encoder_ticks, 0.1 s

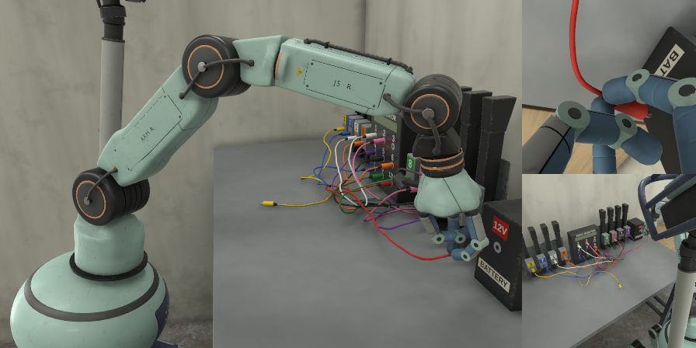R joints 32 32 64 12 63 -28, 561 -312 87, 22 -4 -97, 97 -11 22, 14, tips 0 28 102, 8 -1 135, -8 -1 135. Torso joints 140. Base. Camera 200 -850 447, 9 94 -33, 99 -12 -6
2408,2409,2776,2184,2761,1728,14,0,28,102,8,-1,135,-8,-1,135,140,0,0,2048

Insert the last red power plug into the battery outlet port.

2402,2442,2722,2187,2797,1676,14,0,29,102,-7,-2,125,8,-3,125,140,0,0,2048
